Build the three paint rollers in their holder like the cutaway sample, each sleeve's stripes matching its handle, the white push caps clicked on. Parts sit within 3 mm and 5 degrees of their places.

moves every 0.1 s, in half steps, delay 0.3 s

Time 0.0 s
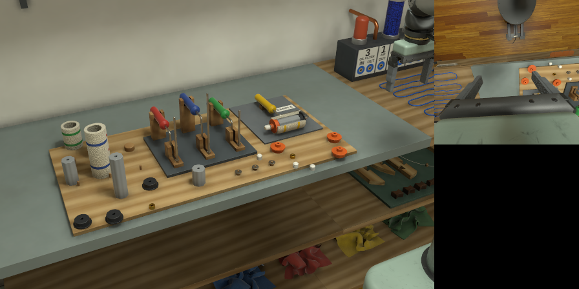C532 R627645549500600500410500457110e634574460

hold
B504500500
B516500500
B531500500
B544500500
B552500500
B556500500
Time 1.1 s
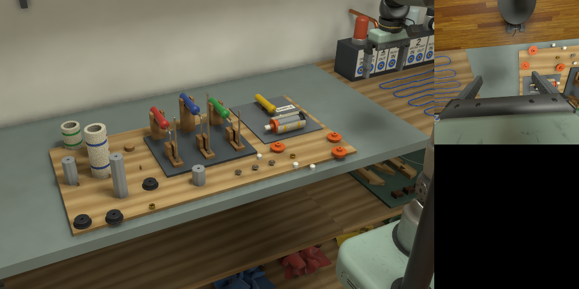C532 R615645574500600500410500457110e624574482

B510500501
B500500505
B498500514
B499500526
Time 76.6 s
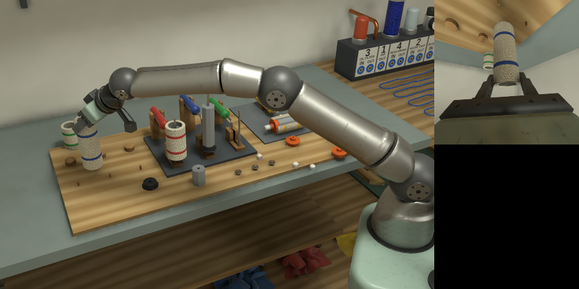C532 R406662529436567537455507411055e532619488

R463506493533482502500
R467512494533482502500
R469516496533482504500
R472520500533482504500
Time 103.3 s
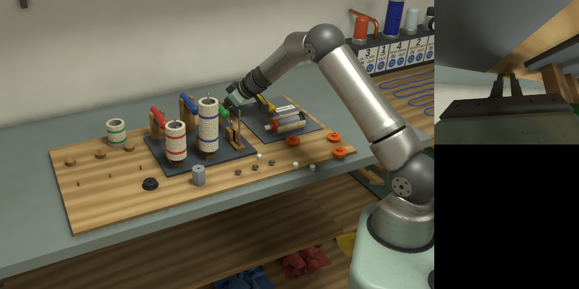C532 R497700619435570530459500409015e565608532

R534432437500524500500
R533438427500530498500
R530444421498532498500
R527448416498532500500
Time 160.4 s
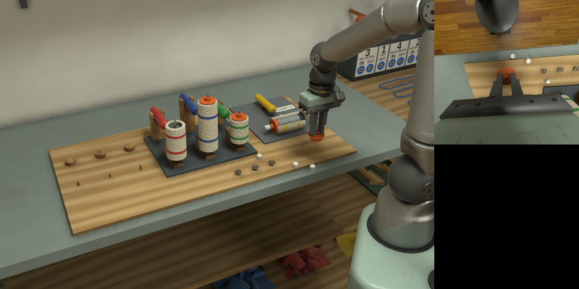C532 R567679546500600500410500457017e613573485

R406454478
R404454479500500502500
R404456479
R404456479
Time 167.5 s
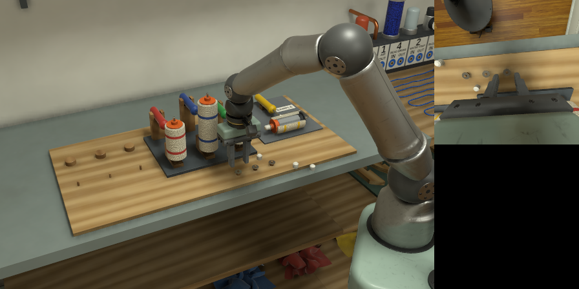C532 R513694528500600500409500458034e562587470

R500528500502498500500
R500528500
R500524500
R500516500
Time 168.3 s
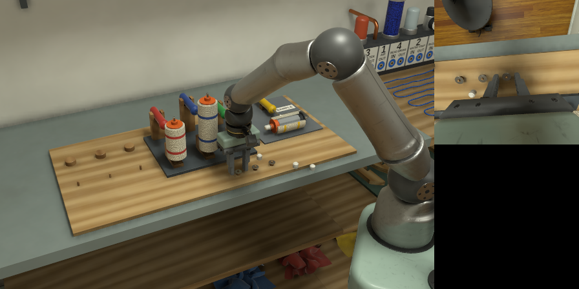C532 R513702529500600500410500457034e558590471

hold
hold
hold
R500500498500500500492
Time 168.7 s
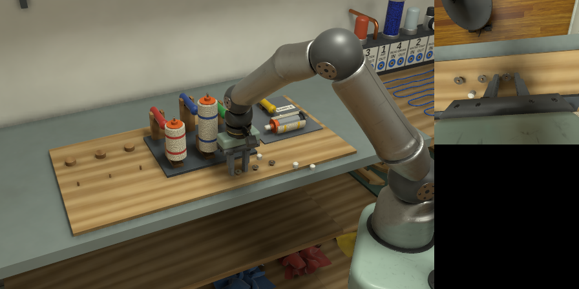C532 R512702529500600501410500457019e558590471

hold
R500500500
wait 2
R500488500
R500470500e513492492
R498444500e525484489
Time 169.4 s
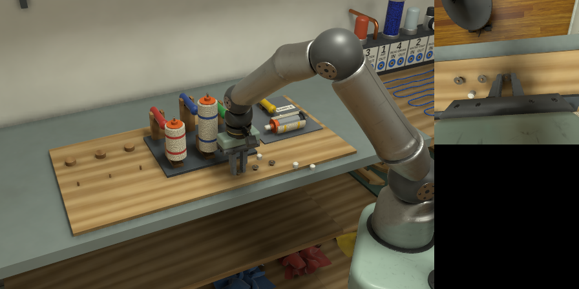C532 R512702529500600501410500457019e558590471

R496422503e537476493
R495406507e540476499
R487398512e534480501
R480396517e523488505
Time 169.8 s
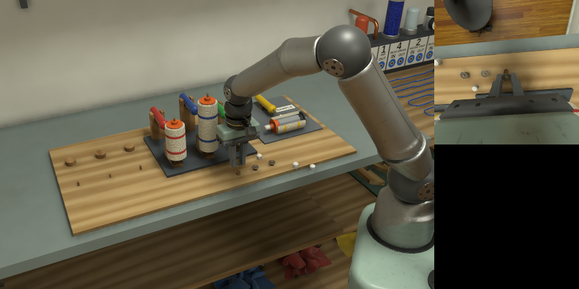C532 R512693529500600501410500457019e561588469

R475398522e509494509
R469402528e494502513
R464406533
R457412538
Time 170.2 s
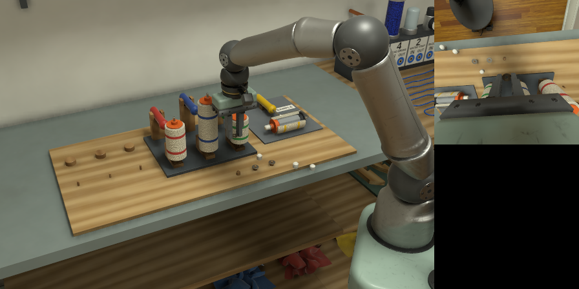C532 R509670532500600501410500457019e569583470

R451418541
R449434543
R451454543
R462486531
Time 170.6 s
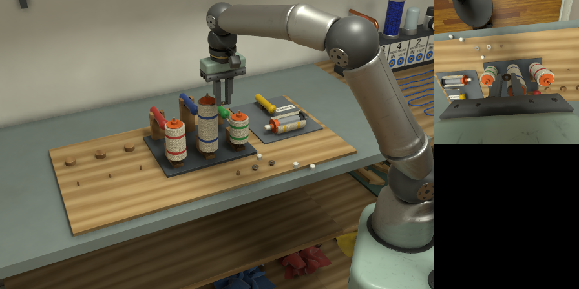C532 R501650539500600501410500457019e565585473

R476510519
R489512510
hold
R500502500
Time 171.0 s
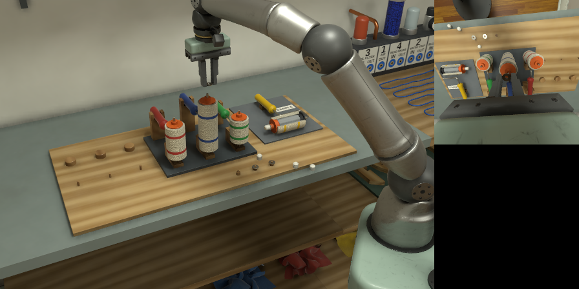C532 R492642547500600500410501457019e555592482

hold
hold
R500504500
R500508498
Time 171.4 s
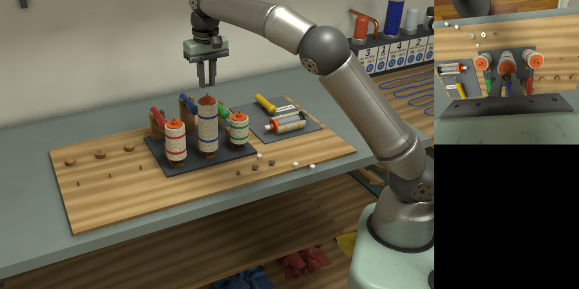C532 R491643548500600501410500457019e554593483

R500510498
R500510500
R500512500
R500512500
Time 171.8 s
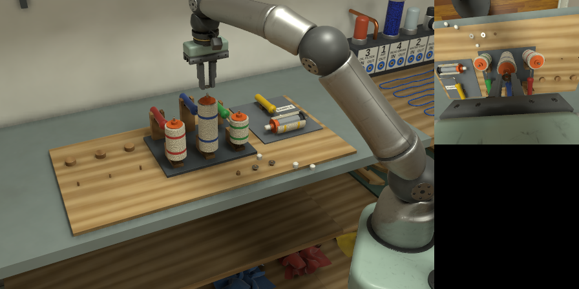C532 R491644547500600500410500457019e554593483

R500510500
R500512500
R500512500
R500512500
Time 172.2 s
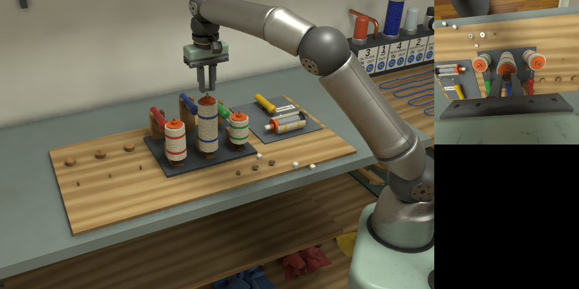C532 R491647547500600501410500457019e554593482

R500510500
R500510500
R500512500
R500512500
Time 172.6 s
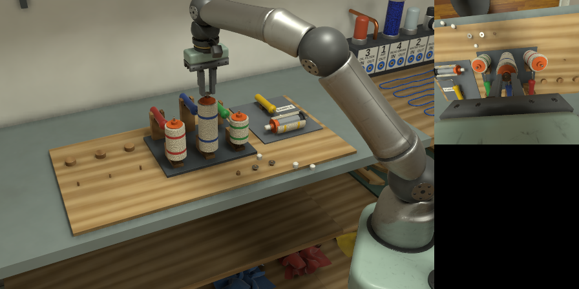C532 R491649547500600501410500457019e554593482

hold
R500502498
hold
hold
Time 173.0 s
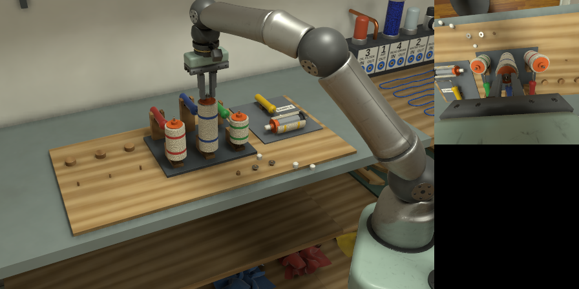C532 R491652548500600501410500457019e554593482

R500500502
R498500502e494506499
Re494506497
R498500500500500500515
R500500502
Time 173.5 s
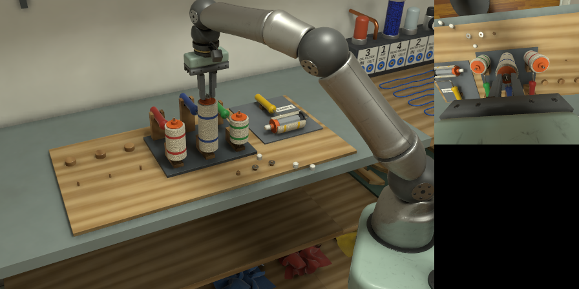C532 R491652548500600501410500457019e554593482

hold
hold
R500498500
R500484500
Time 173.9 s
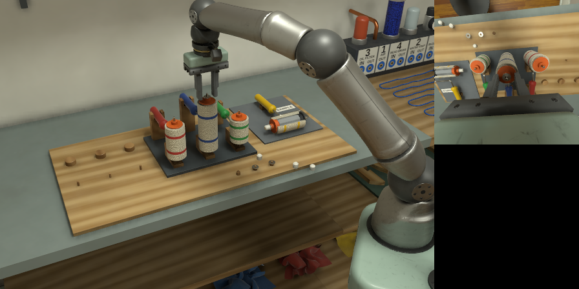C532 R491652548500600500410500457034e553594481

R502470500
R514462498
R528464496
R553486491
R573514488
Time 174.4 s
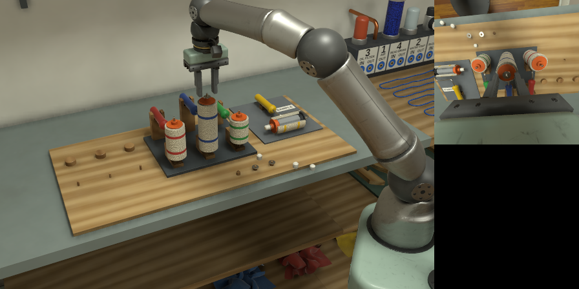C532 R491648548500600500410500457034e553594482

R585538489
R585554489e564464477
R581564489
R577570490
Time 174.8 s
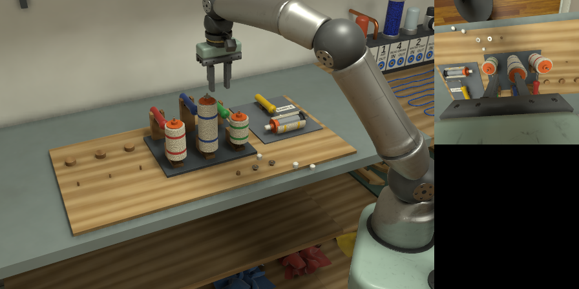C532 R502646546500600500410500457034e563587478

R573576490
R565580489
R557586490
R552590493
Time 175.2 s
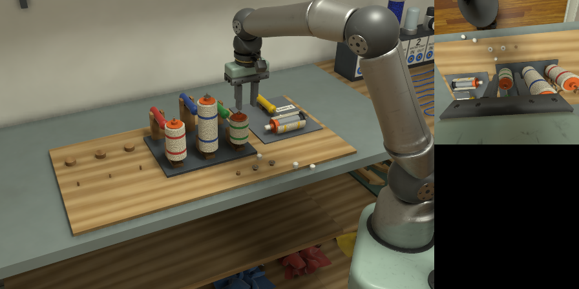C532 R520659543500600500410500457034e576580475

R542592494e474510501
R530588496
R516568498
R508544501
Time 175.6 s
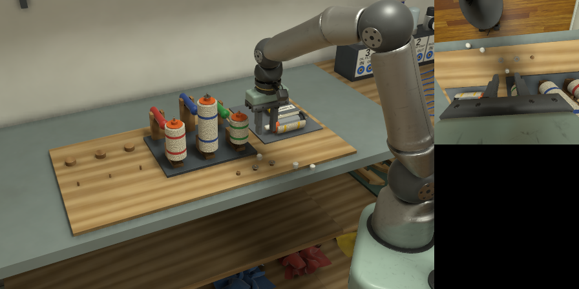C532 R533678541500600500410500457034e581578476

R502522500
hold
hold
hold
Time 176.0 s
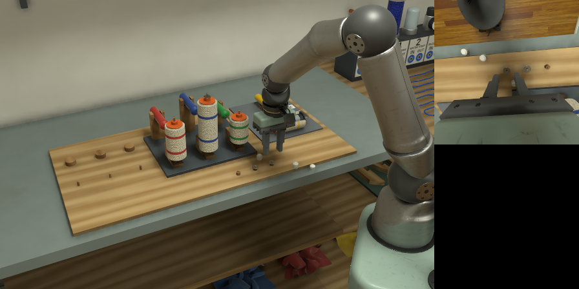C532 R538694540500600500410500457034e573581477

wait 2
R500510500
R500520500498502500500
R500528500
R500530500
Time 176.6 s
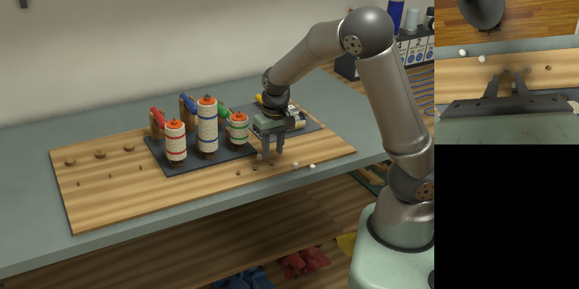C532 R538694540500600500410500457034e573581477

R500524500
R500516500
hold
hold
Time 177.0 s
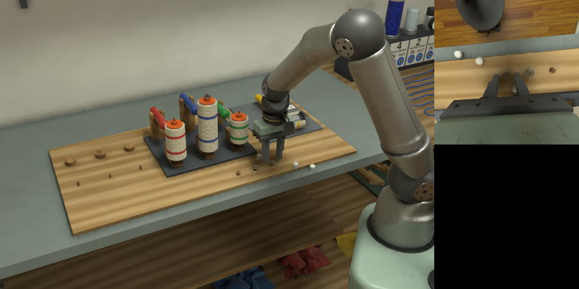C532 R537700540500600499409500458034e569583479

R500500500500500500479
hold
hold
hold
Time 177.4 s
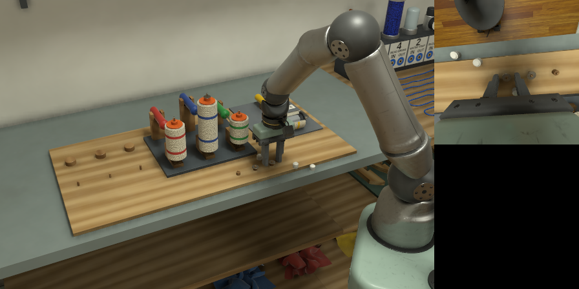C532 R537702540500600499409500458034e567584479

R500500500500500500492
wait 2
R500490500
R500474500
R496452503
R491432507
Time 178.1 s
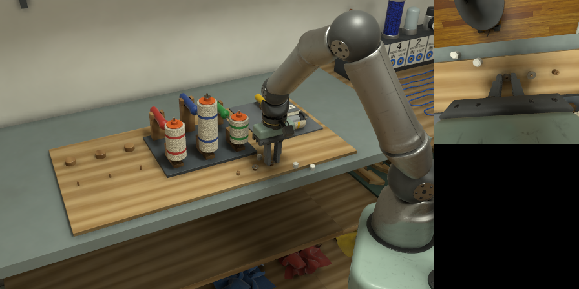C532 R537702540500600499409500458019e567584479

R480418515
R467414523e511496492
R458416530
R452420535
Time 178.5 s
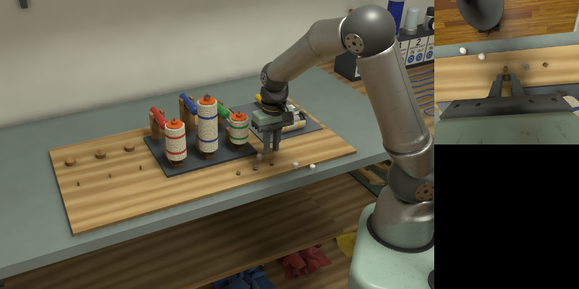C532 R536690541500600500409500458019e574581478

R447426539500500498500
R443432540
R443446540
R450462537
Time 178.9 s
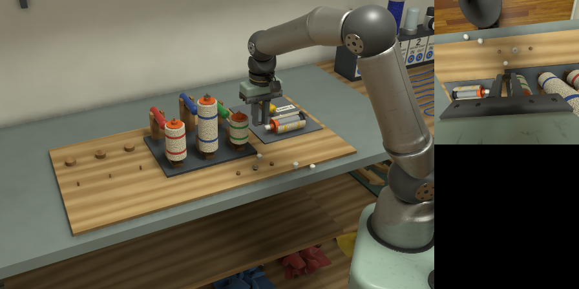C532 R527671549500600499409500458019e574581477

R463490525
R478510515
R491512507
hold
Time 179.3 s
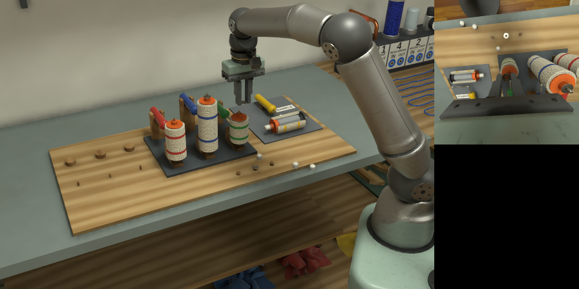C532 R515661557501600499409501458019e564586482

hold
R500500500502500500500
hold
hold
